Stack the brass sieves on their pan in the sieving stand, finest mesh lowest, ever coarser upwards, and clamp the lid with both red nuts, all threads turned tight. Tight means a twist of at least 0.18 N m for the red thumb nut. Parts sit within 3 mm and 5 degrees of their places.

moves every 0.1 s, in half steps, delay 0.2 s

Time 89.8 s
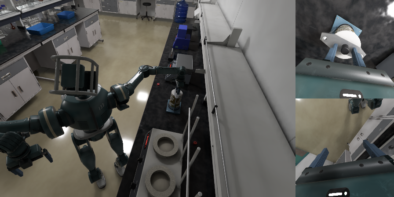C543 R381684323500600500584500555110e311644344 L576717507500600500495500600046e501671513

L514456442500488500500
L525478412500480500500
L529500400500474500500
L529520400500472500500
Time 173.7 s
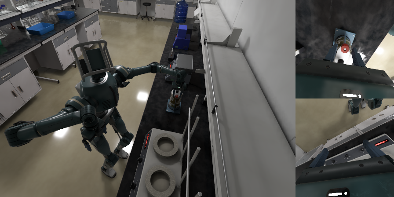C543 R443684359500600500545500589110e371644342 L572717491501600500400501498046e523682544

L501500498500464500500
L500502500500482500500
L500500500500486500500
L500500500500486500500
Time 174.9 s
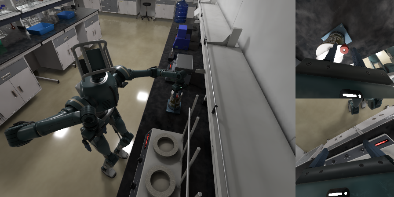C543 R443684359500600500545500589110e371645342 L572718491500600500416500446046e524692540

hold
hold
hold
L500500500500500500460
L500500500500500500460
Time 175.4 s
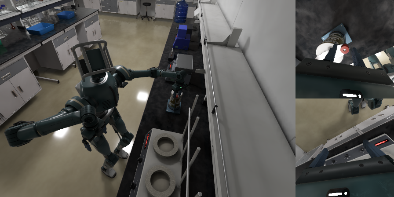C543 R443684359500600500545500589110e371644342 L572717491500600500416500446046e524692540

L500500500500500500460
L500500500500500500466
hold
hold
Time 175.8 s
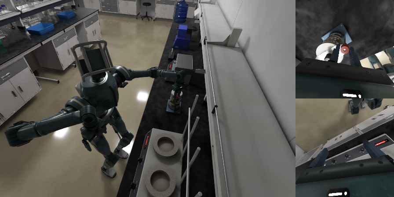C543 R443684359500600500545500589110e371644342 L572717491500600500416500446025e524692540

L500500500500524500500e499492504
L500500500500566500500e498464516
L500500503502596501500e496460519
L500500503502608501500
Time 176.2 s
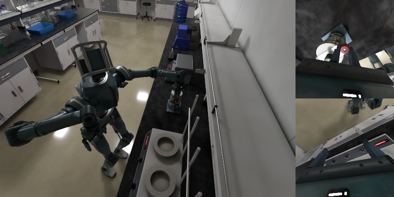C543 R443684359500600500545500589110e371644342 L572717491500600500410500456024e524689541

L500500503503610500500
L502500504503610500500e502488501
L503500502503610500500
L503500502504610498500
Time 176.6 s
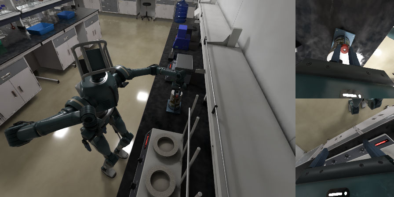C543 R443684359500600500545500589110e371645342 L572717491500600499405500532024e523686543

L505500503504612498500
L505500503504610498500
L506500502504610498500
L506500502505610496500
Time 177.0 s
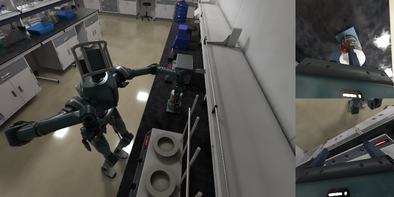C543 R442684359500600500545500589110e371645342 L571718491499600499456500590024e523685543

L506500502503612495500
L507500500503612495500e499492502
L507500500503612495500
L507500497503612495500
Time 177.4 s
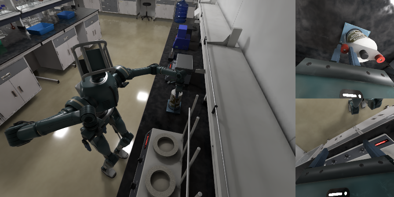C543 R442684359500600500545500589110e371644342 L571718491498600499533501595024e523685543

L507500497502612494500
L507500497502612494500
L505500496502612494500
L505500496502612494500e500490503
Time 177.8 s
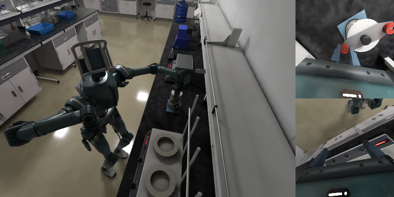C543 R443684359500600500545500589110e371644342 L572718491498600500590502543024e523684543

L503500495499614494500
L503500495499612494500
L502500494499614494500
L502500497500616497500
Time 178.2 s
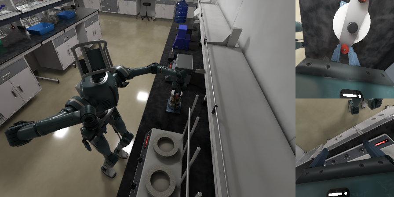C543 R443684359500600500545500589110e371645342 L572718491499600501594501467025e523683544

L504500498501592498500
L504500498500554497500
hold
hold
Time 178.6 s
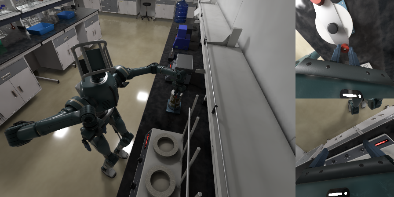C543 R442684359500600500545500589110e371645342 L572718491500600500556500417025e523683544

hold
L502502497500554500500
L502502497501598498500
L501502496501618498500e498496503
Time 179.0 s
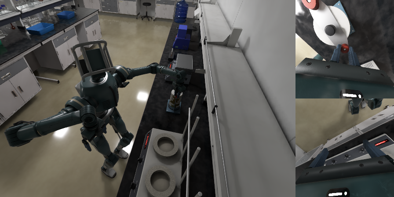C543 R443684359500600500545500589110e371645342 L572718491500600500551500414025e523683544

L501502496500612500500
L502502497500574500500
L500502497
hold
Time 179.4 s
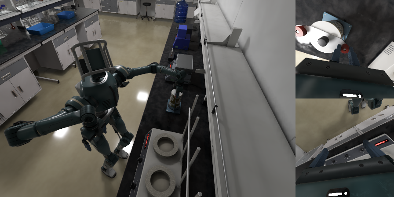C543 R443684359500600500545500589110e371644342 L572718491500600500483500401025e523682544

hold
L500502497500510500540
L500502497500510500540
L500500500500508500540
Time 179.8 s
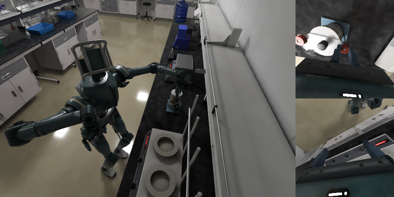C543 R443684359500600500545500589110e371644342 L572718491500600500478500403026e523683544

hold
hold
L500500500500500500500
hold
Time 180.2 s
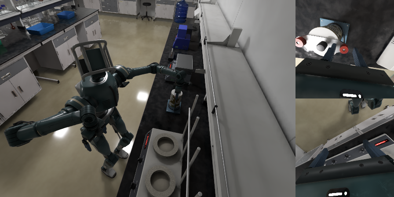C543 R443684359500600500545500589110e371644342 L572718490500600500474500404062e523683544

hold
L500486500500496500500
L500460500500486500500
L488436504500476500500e502470501
